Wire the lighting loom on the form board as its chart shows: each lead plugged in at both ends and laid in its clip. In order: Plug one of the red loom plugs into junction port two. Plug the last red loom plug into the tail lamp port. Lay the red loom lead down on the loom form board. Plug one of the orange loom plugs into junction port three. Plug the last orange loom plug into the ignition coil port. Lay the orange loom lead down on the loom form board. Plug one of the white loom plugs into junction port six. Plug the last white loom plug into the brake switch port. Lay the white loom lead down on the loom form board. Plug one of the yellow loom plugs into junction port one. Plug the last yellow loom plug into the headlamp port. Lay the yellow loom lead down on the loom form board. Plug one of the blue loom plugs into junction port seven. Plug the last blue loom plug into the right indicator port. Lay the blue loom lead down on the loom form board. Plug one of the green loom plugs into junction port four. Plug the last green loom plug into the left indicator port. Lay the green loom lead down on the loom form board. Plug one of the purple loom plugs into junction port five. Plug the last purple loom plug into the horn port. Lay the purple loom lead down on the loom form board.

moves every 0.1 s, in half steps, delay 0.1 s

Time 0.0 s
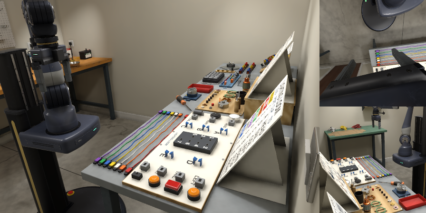C522 R407552442500600500534500594110e367490517

hold
B503504497
B510513490
B520526481
B528536473
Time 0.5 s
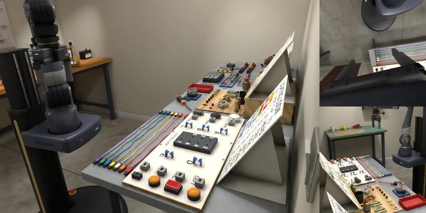C522 R408552443501600500536500593110e369490518

B533542469
B533543468
B530539471
B524531477
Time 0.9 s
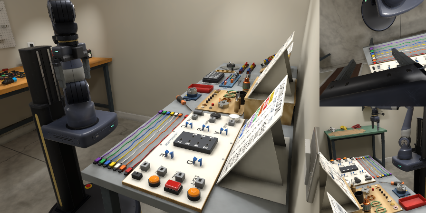C522 R422552451500600499545500590110e388490528

B515519485
hold
hold
hold
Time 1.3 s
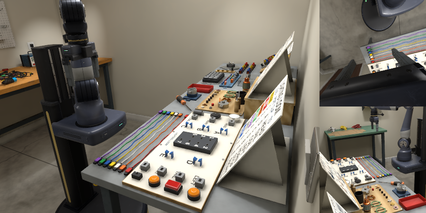C522 R427552453500600499548500588110e399490533

hold
hold
hold
hold
R500502500
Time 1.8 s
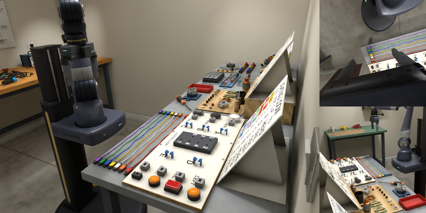C522 R427552453500600499548500588110e398490533

R500514500e500514500
R500530500e500532500
R500542500e500542500
R499544498e500542500
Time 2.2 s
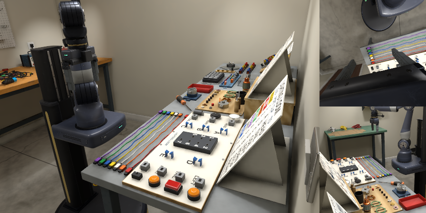C522 R427558453500600500548500588110e398496533

R499540498e500542500
R500528500e500536500
hold
R500502500
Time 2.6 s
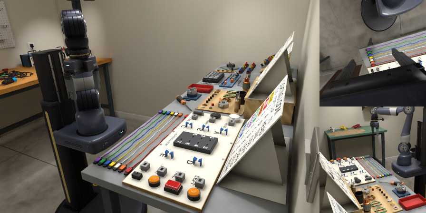C522 R427564453500600499548500588110e398502533

hold
hold
hold
R530508496497498492500
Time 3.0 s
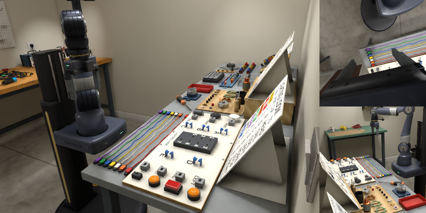C522 R427564453500600499548500588110e398503533

R562518494493496485500
R586526493491496479500
R601528492489494473500
R606530492488494472500
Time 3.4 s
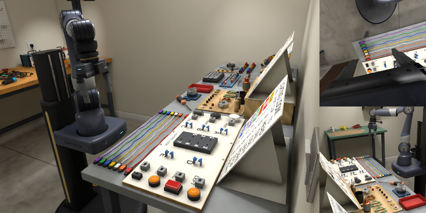C522 R441569452513599494545499589110e398502531

R605528494488494472500
R606528492488494472500
R606528492488494472500
R606528492488494472500
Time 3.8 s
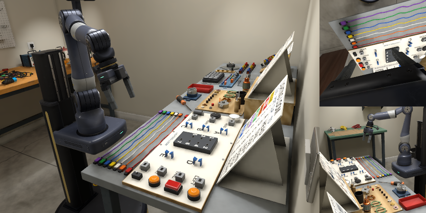C522 R464575450532594487541499591110e399502527

R606528492488494472500
R606526492488494472500
R606526492488492472500
R599526493488494472500
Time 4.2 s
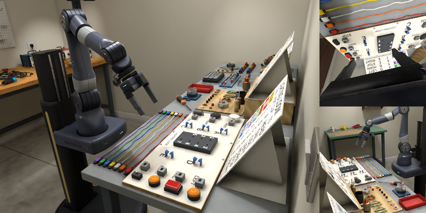C522 R487581449551584481536499593110e404502521

R592522494489494473500
R572516494491496479500
R550512496494498487500
R526506497497498492500
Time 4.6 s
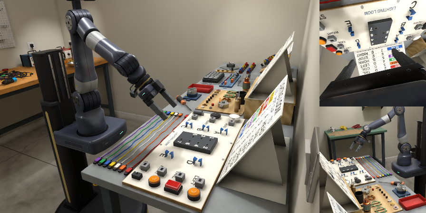C522 R506586448566572478533500594110e413504512

hold
hold
hold
hold
hold
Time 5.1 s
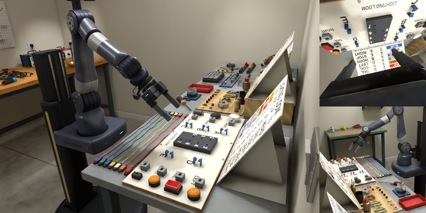C522 R507586448567571478532500595110e414504512

R503500513508506504460
R505502526518512506460
R507502538525516509460
R506502543529520510460
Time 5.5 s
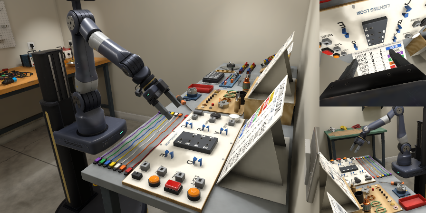C522 R508586453562576481539491591086e414504513

R508502545529520510460
R508502545529520510500
R509502547530520512500
R509502547530520512500
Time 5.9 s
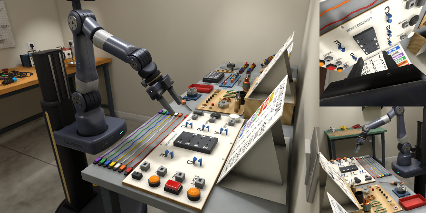C522 R510587463553584490554476581050e416504513

R509502547530520512500
R509500547529520510500
R509500547529520510500
R507502548530520512500
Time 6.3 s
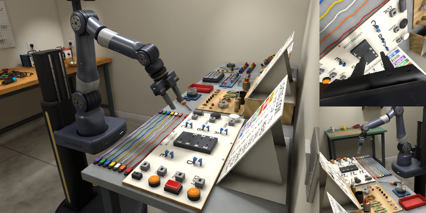C522 R512587473544590501568465565046e419504513

R509500547530520512500
R510498548529520510500
R509500547529518510500
R509500547531518511500
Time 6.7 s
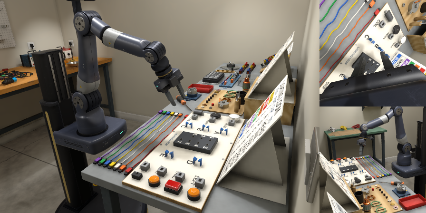C522 R514587483538591513578460547046e421505513

R508500545531520511500
R509504547529520510500
R509506544529520510500
R508508542529520510500
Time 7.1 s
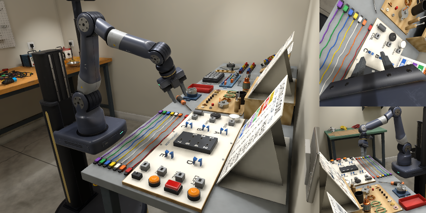C522 R517588494533589530588459523046e426506511

R507512538529520510500
R507516538530520512500
R507518538530520512500
R507522535529520510500
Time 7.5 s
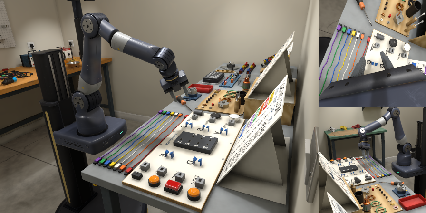C522 R519592502531584545594465500046e431508509

R508524532530520509500
R506528531530520509500
R505530529530520512500
R505530529530520512500
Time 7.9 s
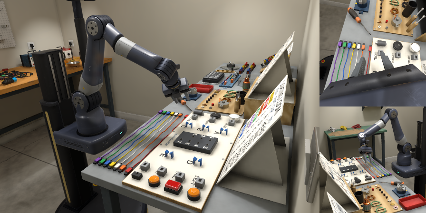C522 R521598509532575558595475479046e436511507

R505530526529520510500
R505532526529520510500
R505534526529518510500
R507536525526518510500
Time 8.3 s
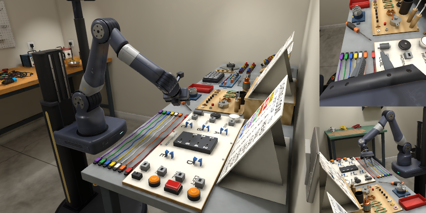C522 R522604515535565567592488463046e441513504

R505540519521514507500
R504540515515510506500
R501526507508506504500
hold
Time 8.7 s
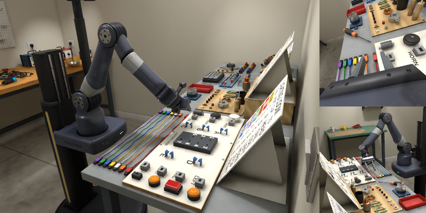C522 R523613518538558572589499454046e448518501

hold
hold
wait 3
R497496500
hold
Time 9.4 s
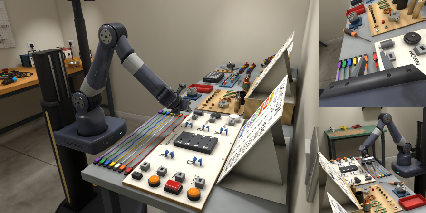C522 R523613518538557572588500453046e448518501

hold
hold
R505504509494504489478
R511508517489508480500
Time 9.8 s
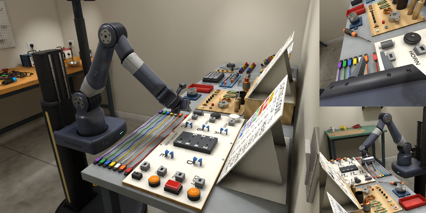C522 R523613518539557572588498453045e448518501

R511510524485512474500
R514512524480514472500
R514512527480514472500
R514512524483514472500
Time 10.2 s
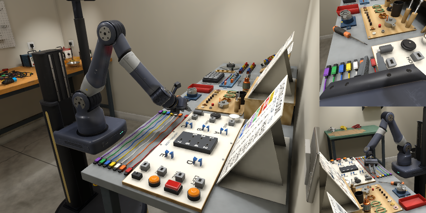C522 R527616525558556559580473446024e446515507

R511512520487512477500
R507514512490508485500
R502520506494504492500
R498522501
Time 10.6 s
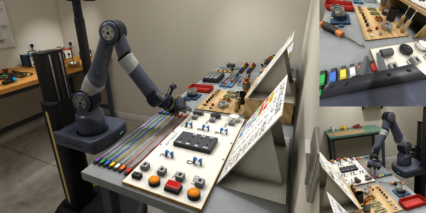C522 R529620528569552551572459444024e448516510

R500514500499500498500
R503502498
R505498496
R503498495
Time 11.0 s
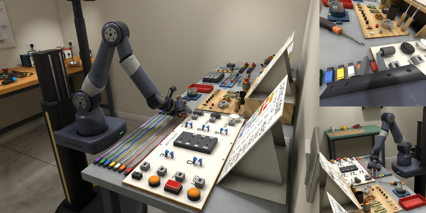C522 R530622528569552550572458444024e450517510

hold
R500496497
R495480497502498503500
R489464493506496508500
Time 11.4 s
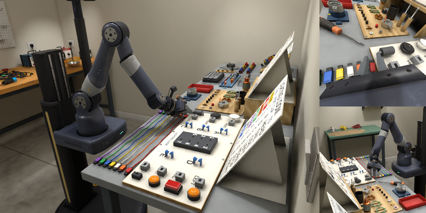C522 R530621527569552551572459444024e450517509

R484466487511494517500
R485480481515492522500
R484490477517490525500
R483494475517490525500
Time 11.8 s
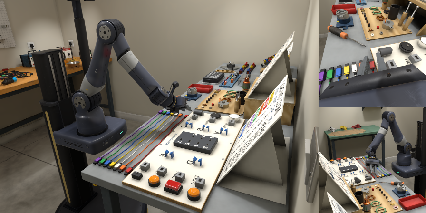C522 R527615524557556560581476446024e445515507

R484492477516490523500
R485492481515492522500
R488494484512494518500
R491494489507496512500
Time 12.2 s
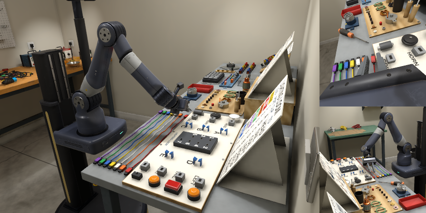C522 R524614520545557569586494449024e447517503

R495496494504498505500
hold
hold
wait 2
R489516499500508500489
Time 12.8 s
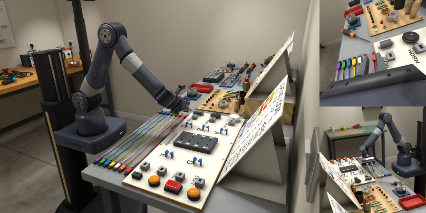C522 R523614518541557571587499450024e448518501

R481532495500516500500
R482534494500516500500
R489530496500512500500
R493528498
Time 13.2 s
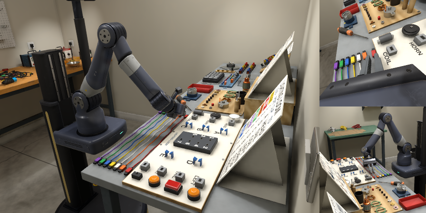C522 R521619518547557567582499443013e447518501

R496522501500502500511
R492512503
R488504507
R488502507
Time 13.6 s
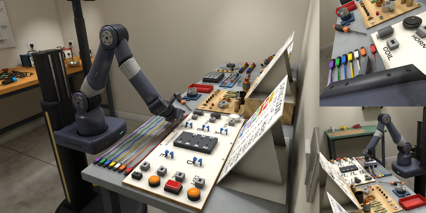C522 R519624518549557566581499441023e449519500

R487498510
R491498507
hold
R500498497
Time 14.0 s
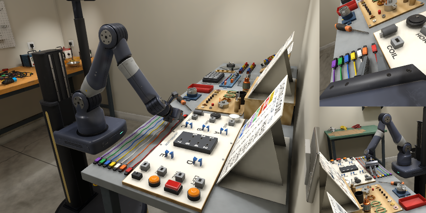C522 R517624520549557566580499441024e449519500

R502498496
hold
hold
hold
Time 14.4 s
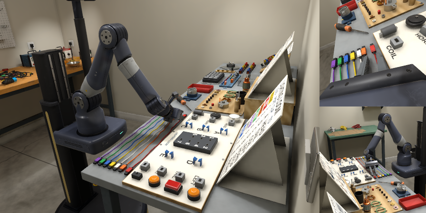C522 R518624519549557566581499441024e449519500

R511500504500492500497
R520500509500486500500
R518500516
R513498520
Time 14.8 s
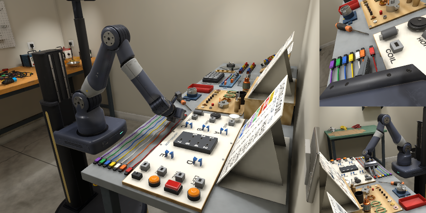C522 R521624521545557569584499446021e451520500

R512498521
R511498520
R504498512
hold
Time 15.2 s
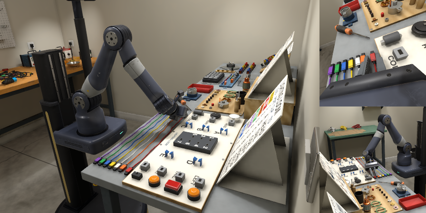C522 R523624525545557569584499446021e453521503

hold
R500500500500500500479
hold
hold
R497498500
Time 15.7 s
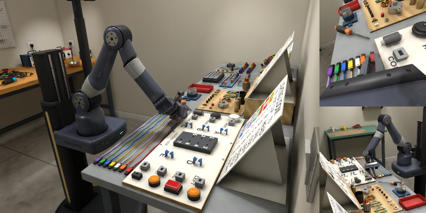C522 R524624525545557569584499446014e453521503

hold
hold
R497468500492492496500
R498434497483486495500
R496416495475482494500
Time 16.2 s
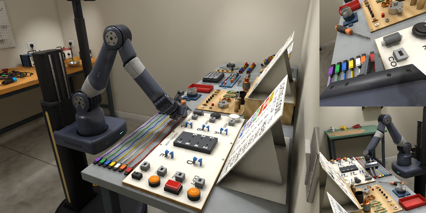C522 R523622525544558568585497448013e451519504

R497414492472480494500
R497412490471478492500
R497414490471478492500
R499416486471478492500
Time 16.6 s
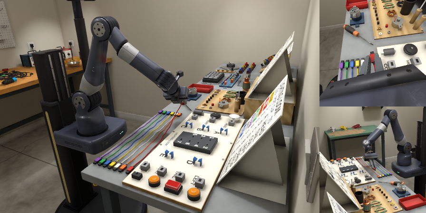C522 R523603524537570561591484463013e438511510

R501420482471478492500
R500428474472478494500
R501436466472478494500
R505446455471478492500
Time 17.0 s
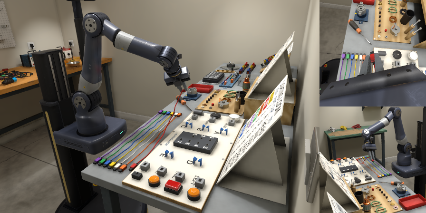C522 R523584519532581549595472486013e429507515

R506456447471478492500
R508468435471478492500
R509476427471478492500
R511484417469478494500
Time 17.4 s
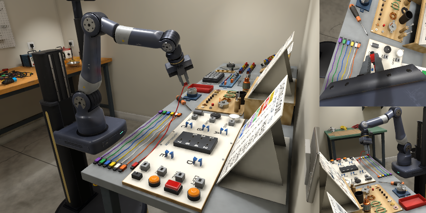C522 R525576506530589535593465509013e429507513

R512492412469478494500
R514498408471478492500
R512496406471478492500
R513496403471478492500
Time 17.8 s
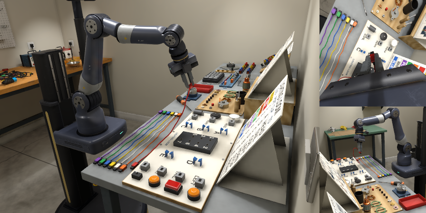C522 R528574487530593520588465532013e434509509

R514496405470478491500
R512496406468478492500
R512498409469480494500
R513508416471480492500
